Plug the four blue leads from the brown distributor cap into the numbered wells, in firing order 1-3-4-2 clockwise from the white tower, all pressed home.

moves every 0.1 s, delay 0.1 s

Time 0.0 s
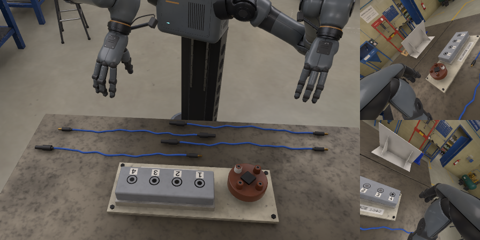C545 R459625425500600500458500409096t517487622i529606624m506607625r482607621e412593515 L596627422499600499542501591096t517513622i529394623m506393625r482393621e630641504

hold
B502500505
B506500519
L500500500 B511500537
R502501498 L502501499 B516501554
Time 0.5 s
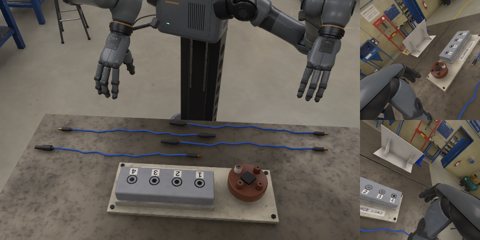C545 R462625422500600499461499408096t517487622i529606624m506607625r482607621e412593512 L600627424500600499539501592096t517513622i529394623m506393625r482393621e631641505

B519501563
R503500498 B520501566
B519501562
B516501554
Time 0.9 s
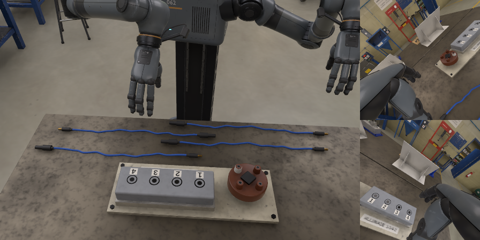C545 R487625405500600500478500402096t517487622i529606624m506607625r482607621e420593486 L622627432500600499521501598096t517513622i529394623m506393625r482393621e636641518

B512501539
R498499502 B507500520
hold
L497499500
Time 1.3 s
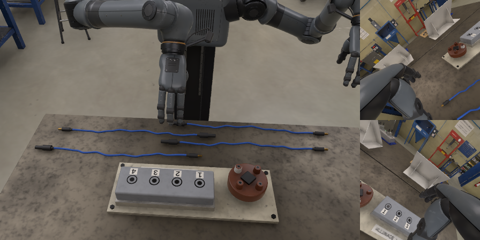C545 R502625398499600500488500401096t517487622i529606623m506607625r482607621e428593469 L633627439499600499511501599096t517513622i529394623m506393625r482393621e639641528

hold
R499500500
hold
L501500500
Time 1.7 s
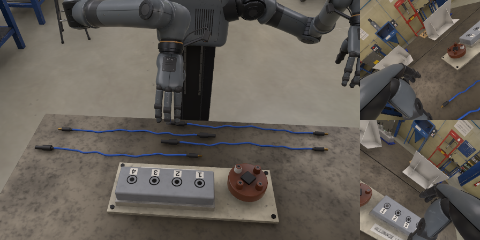C545 R500625398500600500488500401096t517487622i529606623m506607625r482607621e428593469 L632627438500600499512501599096t517513622i529394623m506393625r482393621e639641527

hold
hold
hold
hold
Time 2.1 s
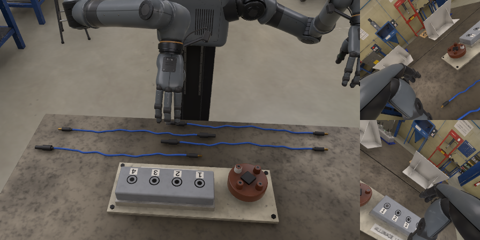C545 R500625398500600500488500401096t517487622i529606623m506607625r482607621e428593469 L632627438500600499512501599096t517513622i529394623m506393625r482393621e639641527

hold
Lr501508501
Lr503537497
Lr505563472
Lr504557453
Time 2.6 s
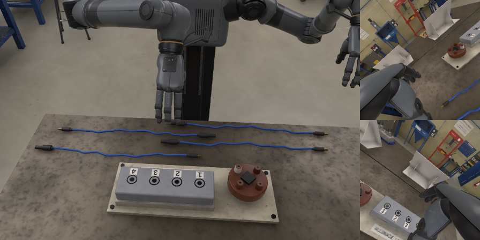C545 R500625398500600500488500401096t517487622i529606623m506607625r482607621e428593469 L632627438500600499511501599096t517513622i529394623m506393625r483404622e639641527

Lr502531450
Lr500507470
Lr500499489
Lr500499496
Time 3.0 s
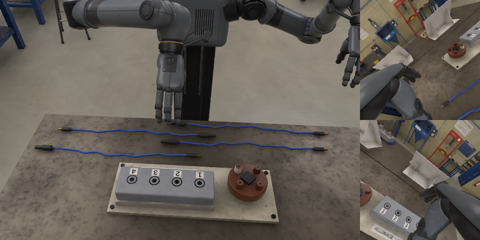C545 R500625398500600500488500401096t517487622i529606623m506607625r482607621e428593469 L632627438500600499511501599096t517513622i529394623m506393625r487460570e639641527

R490500502500501500500 L490503498500502500500t500495501i499505501m500506500
R473500506500503500500 L472508494500506500500t500489502i499511501m500511500
R458500510500506500500 L460511491500511500500t500487502i499511501m500512500
R450500512500510500500 L459511491500515501500t500488501i499512500m500512500
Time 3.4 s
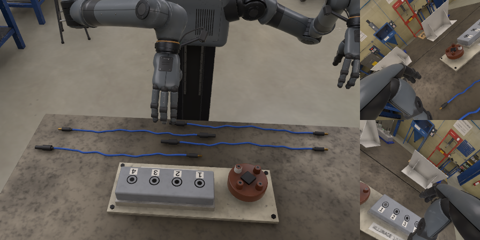C545 R496625399500600500486499401096t517487622i529606623m506607625r482607621e424593471 L627629437500600499515501599094t517510623i528400625m506398625r487459567e639641527

R449499512500513500500 L464511492501518501500i499512500m500512500
R451499512501514500500 L472510492501519501500i499511500m500512500
R452499512501514500500 L477510493501519501500t500497498i499511500m500512500
R451500512500514500500 L477510494502519502500t500492499i499512500m500512500
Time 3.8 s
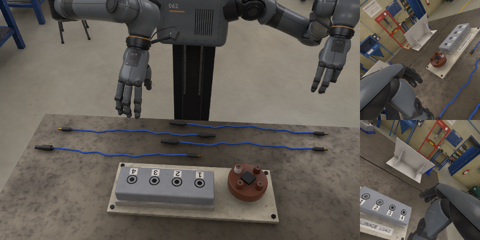C545 R474625405500600499469499405096t517487622i529606623m506607625r482607621e411593482 L611633433499600501540500592066t517497624i527415625m506413625r487459567e639641522

R450500512500515501500 L475509493502519502500t500489500i499511500m500511500
R449501512501515501500 L475509492501519501500t500488500i500505500m500505500
R450500512501514500500 L475510492501519501500t500489500i500503500m500504500
R451500512501514500500 L476511492501518502500t500498500i500503500
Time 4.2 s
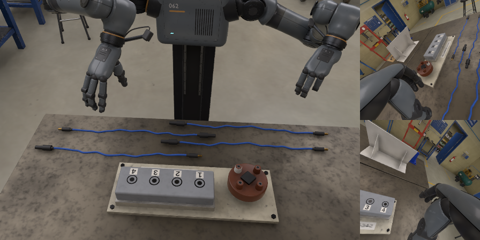C545 R452625410500600499449499414096t517487622i529606623m506607625r482607621e402592494 L601638430499600504564498577044t517487624i526427625m506426625r487459567e639640516

R451499512500515500500 L475510492501518502500t501487498i499509498m500510498r500500498
R450500512500515501500 L474511492500519502500t500498500i500501500m500501500r500501500
R450500512500514501500 L474511493500519502500t500492499i500502499m500503499
R450500512501513500500 L474511493500519502500t499502501i500496501m500496501r500500501
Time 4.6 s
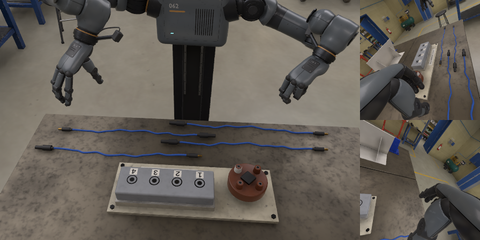C545 R431625415500600499432499427096t517487622i529606623m506607625r482607621e396590506 L590642427498600506583499555027t518477623i525433624m506432624r487460565e638638508

R453499512501510500500 L474510493500519502500
R456500511500505500500 L474510492500519502500
R462500509500502501500 L473510492500518502500
R469500507 L472511493500518501500i500499500
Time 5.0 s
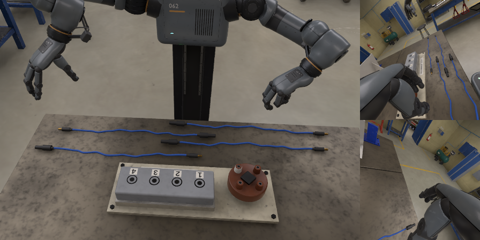C545 R411625420500600500422500438096t517487622i529606623m506607625r482607621e393589517 L579647424498600507596500529033t517478624i526429625m506429625r487460566e635638498

R479500505 L473511493501519501500
R491500502 L473511492501519501500
L472511491501519501500
L471511491501519501500
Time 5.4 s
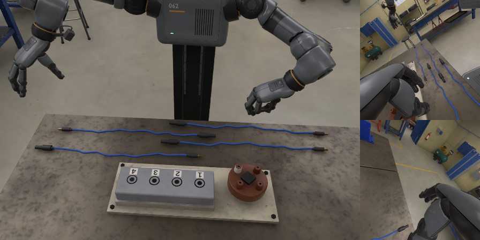C545 R401625423499600500421500438096t517487622i529606623m506607625r482607621e393588523 L566652420499600509600501501034t517479624i526428625m506429625r487460566e628639486

L471511491502518501500
L471511492502518500500e478493471
L471511492502519500500e478489472
L471511491502519500500e476487472
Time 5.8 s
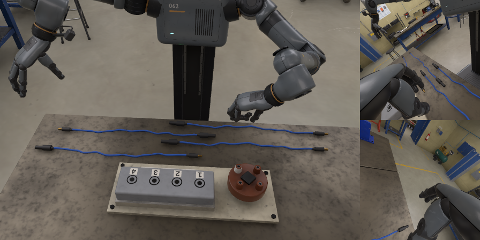C545 R401625423499600500421499438096t517487622i529606623m506607625r482607621e393588523 L554657417501599512596503473034t517479624i526428625m506429625r487460566e618639473

L470512491503518501500e472488472
L470511490503518501500e469486473
L471510492503519501500e468482474
L473509493502519500500e468480477
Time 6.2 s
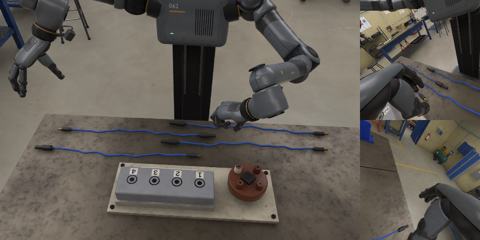C545 R401625423499600500421499438096t517487622i529606623m506607625r482607621e393588523 L541662413504599516585505447034t517479624i526428625m506429625r487460566e606634461

L475507495501518501500e469481480
L477505496501518501500e469479483
L479504497501519501500e467479485
L480503498500519502500e467480487
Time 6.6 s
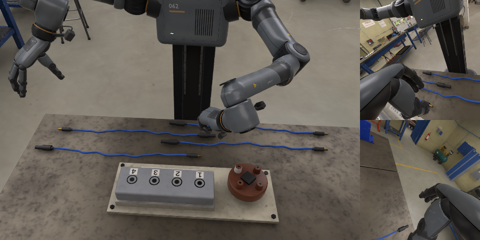C545 R401625423499600500421499438096t517487622i529606623m506607625r482607621e393588523 L530665411508598518566508426034t517479624i526428625m506429625r487460566e592625451

L481503499500519502500e467481490
L482503500500518501500e467482493
L484505500499518501500e468487495
L486506501499519502500e470490497
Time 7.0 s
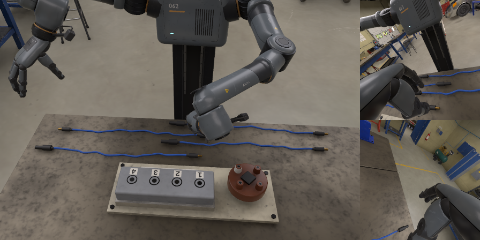C545 R401625423499600500421499438096t517487622i529606623m506607625r482607621e393588523 L521667410511598516543510410034t517479624i526428625m506429625r487460566e577617447

L488508502499519502500e473493499
L488510501498519502500e473495500
L490516502498519501500e475497502
L492521502498519501500
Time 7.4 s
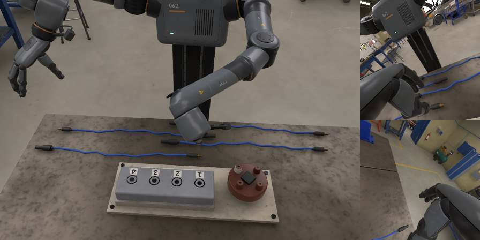C545 R401625423499600500421499438096t517487622i529606623m506607625r482607621e393588523 L516670410512599511515509402034t517479624i526428625m506429625r487460566e565613447

L494528502498517501500
R500500500 L497537503499514501500
L500539503499510500500
L500533501
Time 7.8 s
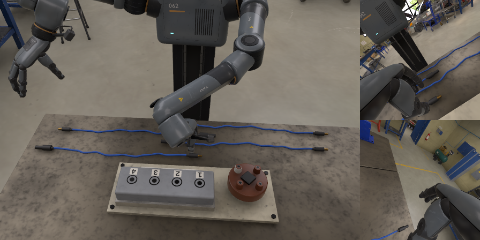C545 R401625423499600500421500438096t517487622i529606623m506607625r482607621e393588523 L513683411513599506490507401034t517479624i526428625m506429625r487460566e556618448

L500522500499501500500
L500510500
hold
hold
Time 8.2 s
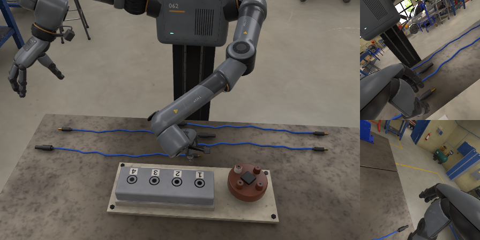C545 R401625423499600500421500438096t517487622i529606623m506607625r482607621e393588523 L513693411513599505486506401034t517479624i526428625m506429625r487460566e552623450

hold
hold
hold
L499499500
hold
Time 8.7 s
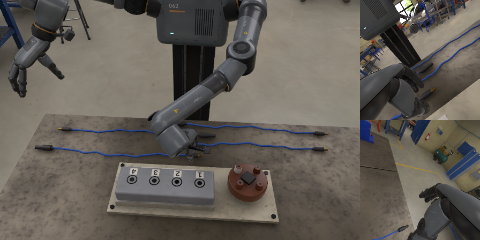C545 R401625423499600500421500438096t517487622i529606623m506607625r482607621e393588523 L513693411513599504486506401034t517479624i526428625m506429625r487460566e552623450

hold
hold
L502505507500499500500
L503510513500498500500e520501496
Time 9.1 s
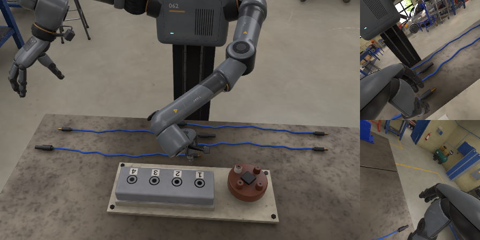C545 R401625423499600500421500438096t517487622i529606623m506607625r482607621e393588523 L513693411513599504486506401034t517479624i526428625m506429625r487460566e552623450

L504513514500497500500e519502497
L503513511e512504499
L502512507
L500511503500499500500
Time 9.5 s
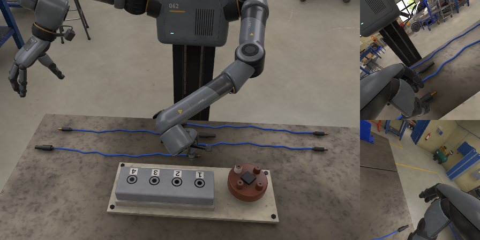C545 R401625423499600500421500438096t517487622i529606623m506607625r482607621e393588523 L514698417513599504489506401034t517479624i526428625m506429625r487460566e559624449

L500509501
L500507500
L501504500
hold
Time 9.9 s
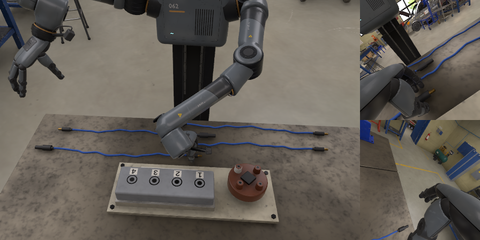C545 R401625423499600500421500438096t517487622i529606623m506607625r482607621e393588523 L514702417513599505490506401034t517479624i526428625m506429625r487460566e558627450

L500500500
hold
L500500500
L500502500
L500505500
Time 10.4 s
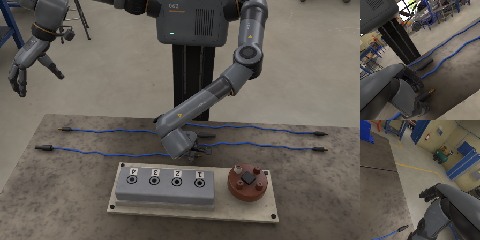C545 R401625423499600500421500438096t517487622i529606623m506607625r482607621e393588523 L514702417513599505490506401034t517479624i526428625m506429625r487460566e558627450

L500500500
hold
hold
hold
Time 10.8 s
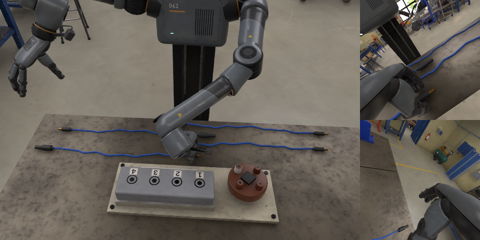C545 R401625423499600500421500438096t517487622i529606623m506607625r482607621e393588523 L514702417513599504490506401034t517479624i526428625m506429625r487460566e558627450

hold
hold
L500502500t500496500i500503500m500503500
L500503500t500494500i499505500m500505500
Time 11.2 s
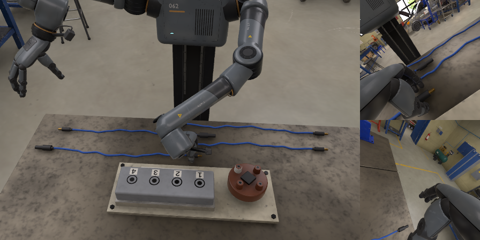C545 R401625423499600500421500438096t517487622i529606623m506607625r482607621e393588523 L514702417513599504490506401033t517478624i526428625m506429625r487460566e558627450

L500503500i499505500m500505500
L500503500t500494500i499506500m500505500
Lt500494500i499506500m500505500
Lt500494500i499506500m500505500
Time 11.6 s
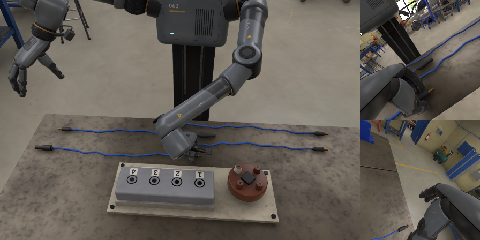C545 R401625423499600500421499438096t517487622i529606623m506607625r482607621e393588523 L514702416513599504490505401024t517475624i525435625m506435625r487460566e558627450

Lt500493499i499506500m500505500
Lt500492499i499506500m500505500
Lt500493500i500501500m500505500
Lt500499499i500502499m500501499
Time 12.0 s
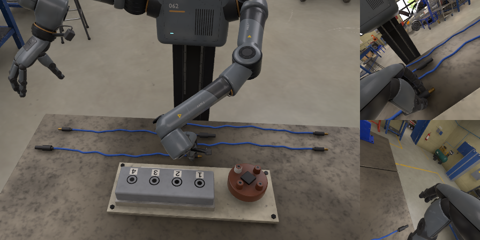C545 R401625423499600500421499438096t517487622i529606623m506607625r482607621e393588523 L514702417513599504490505401013t517469624i525440625m506440625r487460566e558627450

Lt502485495i499509497m500507497r500500499
Lt503471488i499517494m500513493r500500497
Lt505461481i498521491m500518490
Lt505463482r500500497
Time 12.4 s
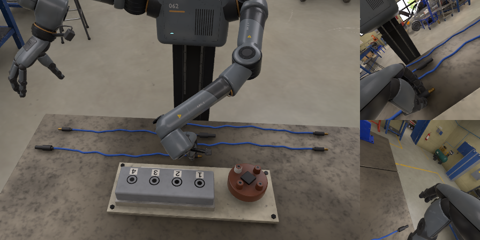C545 R401625423499600500421500438096t517487622i529606623m506607625r482607621e393588523 L514702417513599504490506401010t517467623i525441625m506441624r487460565e557627450

Li498521490m500518490r500500497
L500502500t506463482
Lr500500497
hold
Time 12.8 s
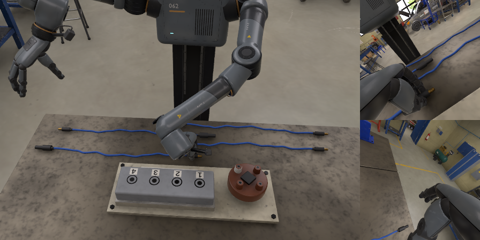C545 R401625423499600500421499438096t517487622i529606623m506607625r482607621e393588523 L514702417513599505490506401009t516467623i525442625m506441624r487460561e557627450

L500500500r500500497
L500491501
L500479501
L501468500500499502500r500499498
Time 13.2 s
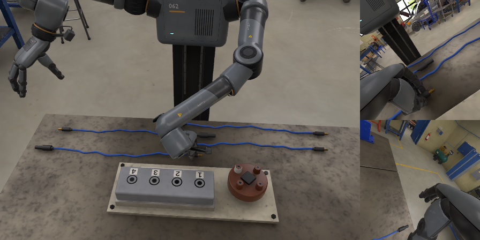C545 R401625422499600500421500438096t517487622i529606623m506607625r482607621e393588523 L514700417513599504490506401009t516467623i524442625m506442624r487460558e558627450

L503462500500497503500
L509458499499492506500e536477494
L514456499497488508500r500498499e548476497
L519461500495486510500e555479502
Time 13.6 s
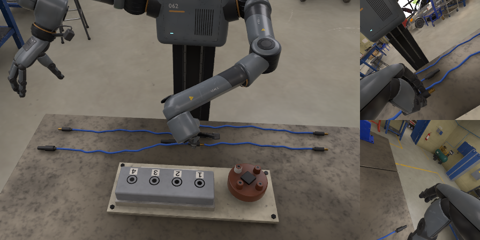C545 R401625423499600500421500438096t517487622i529606623m506607625r482607621e393588523 L516683416506600503497503400009t516467623i524442625m506442624r487459557e569619447

L522467501494485510500e555481507
L523473502493485509500
L524476503491486509500
L526479503490486508500
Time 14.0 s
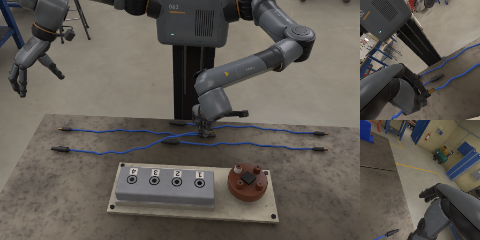C545 R401625422499600500421500438096t517487622i529606623m506607625r482607621e393589522 L525669416493599492519493402009t516467623i524442624m506442624r486457556e593610450

L527482504490486508500
L527483504490487508500
L528485504489487508500
L528486504489488508500
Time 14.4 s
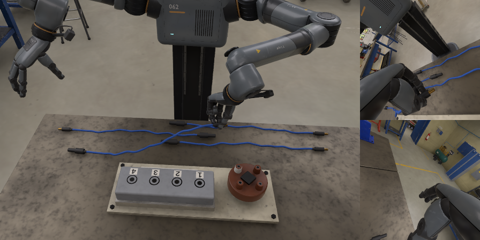C545 R401625423499600500421500438096t517487622i529606623m506607625r482607621e393589522 L536661417485595474539481410009t516467623i524442624m506441624r486457556e614605461

L529486504490488509500
L529486503490488511500e532482544
L529487501491488512500
L529487501491488512500
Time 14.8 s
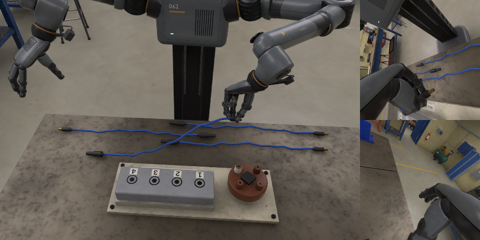C545 R401625422499600500421500438096t517487622i529606623m506607625r482607621e393588522 L548655418478587455558475423009t516467623i524442624m506441624r486457556e630599479

L529487500491488512500t508463481i498520491
L528487499490489511500
L528487498490489511500
L528486497489489511500
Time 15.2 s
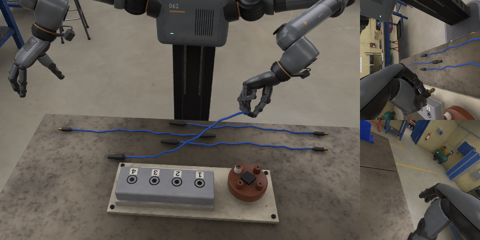C545 R401625423499600500421500438096t517487622i529606623m506607625r482607621e393588523 L561649417473575439575477438009t516467623i524442625m506441624r486457556e638590498

L528486497489489510500
L528486496489488510500
L527487493488488509500
L522490486488488509500
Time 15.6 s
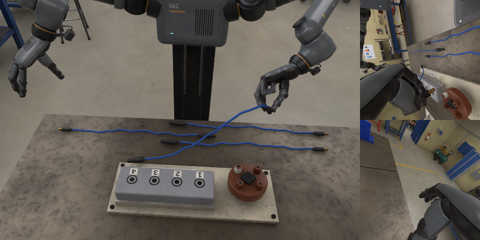C545 R401625423499600500421500438096t517487622i529606623m506607625r482607621e393588523 L573642415475559423588480456008t516467623i524442625m506441624r486457556e638582514

L515496478488488509500
L498508472489488508500
L480518471489488508500
L472521474490487508500
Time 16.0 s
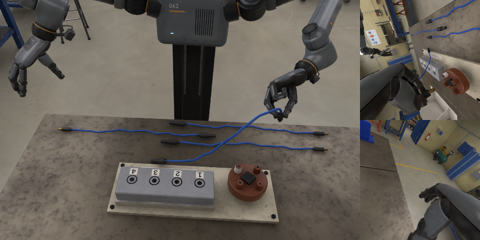C545 R401625423499600500421499438096t517487622i529606623m506607625r482607621e393588523 L576642404483542411596486475008t516467623i524442625m506441624r486457556e638582516

L470519478491487507500
L470516481491486507500
L470514482491485507500e495521461
L471514483491484505500e491519458
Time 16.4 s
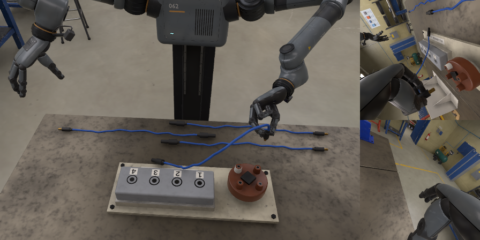C545 R401625423499600500421499438096t517487622i529606623m506607625r482607621e393588523 L565650394499529404600495497008t516467623i524442625m506441624r486457556e639590502

L471513483490484503500e486520455
L471518480490485501500e480525450
L469521475491487500500
L475520473494491500500
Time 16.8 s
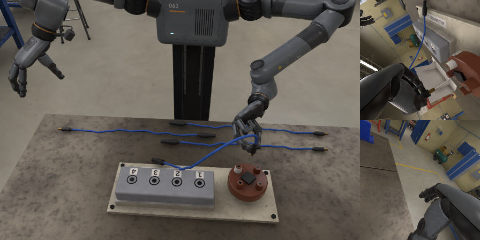C545 R401625423499600500421499438096t517487622i529606623m506607625r482607621e393588523 L554656385520516403598500521009t516467623i524442625m506442624r486457556e633599483

L484518473497495501500
L491513476
L494509481
L497505489
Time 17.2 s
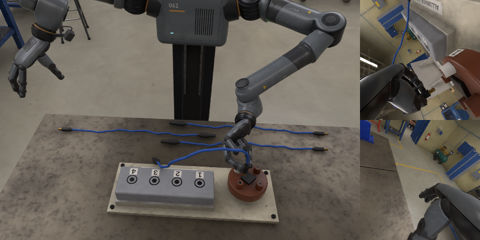C545 R401625422499600500421500438096t517487622i529606623m506607625r482607621e393588523 L549663374527512405596501528009t516467623i524442625m506441624r486457556e624609470

L498502496
hold
hold
hold
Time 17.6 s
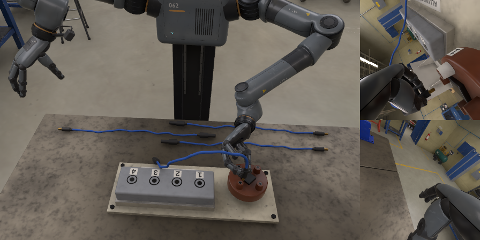C545 R401625423499600500421500438096t517487622i529606623m506607625r482607621e393588523 L548664372527512404596502527009t516467623i524442625m506442624r486457556e622611468

L499505502501500501500
L498509504502500502500
L498510503502500502500
L498508502
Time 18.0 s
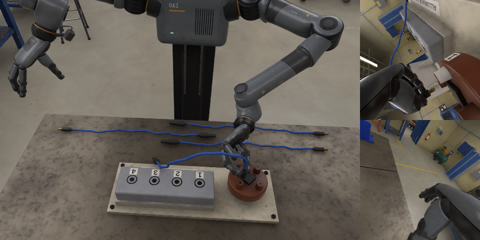C545 R401625423499600500421500438096t517487622i529606623m506607625r482607621e393588523 L548667373527514405596503527009t516467623i524442625m506442624r486457556e622612468

L499505501501500501500
hold
hold
hold
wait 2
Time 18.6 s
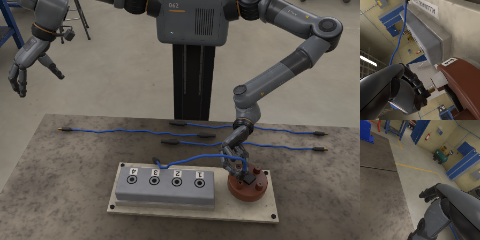C545 R401625423499600500421500438096t517487622i529606623m506607625r482607621e393588523 L547669373527516405596503527009t516467623i524442625m506442624r486457556e622613468

L501500500
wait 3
L500501501
L500502501
L499502501
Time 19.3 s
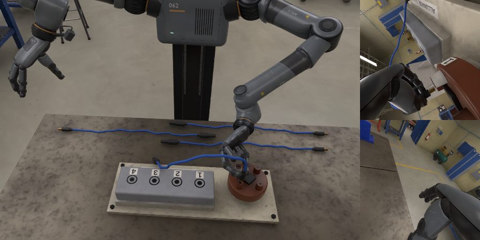C545 R401625423499600500421500438096t517487622i529606623m506607625r482607621e393588523 L547669373527516405596503527009t516467623i524442625m506442624r486457556e622613468

L500503500
L500503500
L500504500
L500504500
